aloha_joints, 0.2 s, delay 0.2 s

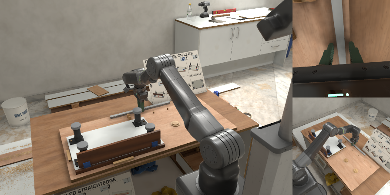R joints -8 71 39 0 70 97, 774 33 854, 0 0 -100, 100 1 0, 34. Torso joints 479. Base. Camera -508 520 1671, 81 -33 -48, -39 -92 -3
[-0.136, 1.233, 0.686, 0.003, 1.222, 1.699, 0.31, 0.479, 0.000, 0.000, 0.000]

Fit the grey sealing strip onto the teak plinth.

[-0.136, 1.233, 0.686, 0.003, 1.223, 1.699, 0.12, 0.479, 0.000, 0.000, 0.000]
